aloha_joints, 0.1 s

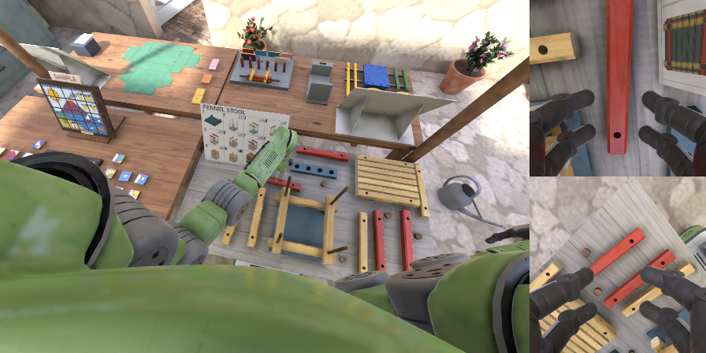R joints 65 -5 79 41 116 152 -89, 269 -607 333, 0 0 -100, -76 65 0, 41, tips 19 -29 146, 18 28 146, -18 28 146, -18 -29 146. L joints -21 1 53 31 148 103 -18, 508 30 115, -1 0 -100, 99 -13 -1, 42, tips 18 29 147, 18 -29 146, -18 -29 147, -18 29 146. Torso joints 825. Base. Camera 94 10 910, 43 9 -90, 20 -98 0
[-0.370, 0.022, 0.918, 0.533, 2.584, 1.792, -0.314, 0.33, 0.018, 0.029, 0.147, 0.018, -0.029, 0.146, -0.018, -0.029, 0.147, -0.018, 0.029, 0.146, 1.143, -0.092, 1.383, 0.709, 2.031, 2.661, -1.554, 0.32, 0.019, -0.029, 0.146, 0.018, 0.028, 0.146, -0.018, 0.028, 0.146, -0.018, -0.029, 0.146, 0.825, 0.000, 0.000, 0.000]

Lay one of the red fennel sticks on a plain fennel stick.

[-0.371, 0.038, 0.861, 0.536, 2.613, 1.725, -0.278, 0.33, 0.018, 0.029, 0.147, 0.018, -0.028, 0.146, -0.018, -0.029, 0.147, -0.018, 0.029, 0.146, 1.144, -0.093, 1.384, 0.708, 2.030, 2.662, -1.555, 0.33, 0.019, -0.028, 0.147, 0.018, 0.028, 0.146, -0.018, 0.028, 0.146, -0.018, -0.028, 0.146, 0.825, 0.000, 0.000, 0.000]
